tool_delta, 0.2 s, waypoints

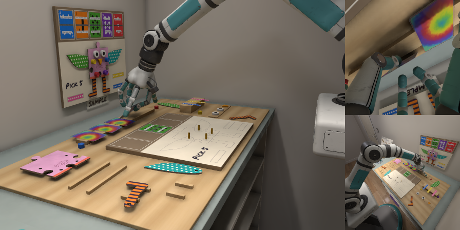R -147 275 1129, -37 92 16, -85 -40 35, 33, tips 0 -16 147, 112 -36 129, 17 23 147, -17 23 147, -112 -37 130. Base. Camera 336, 0 27 96, 100 0 0

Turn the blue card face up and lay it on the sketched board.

R500506496497500500491t500505500i500500500m497496500r503496500l500500500 B500500500
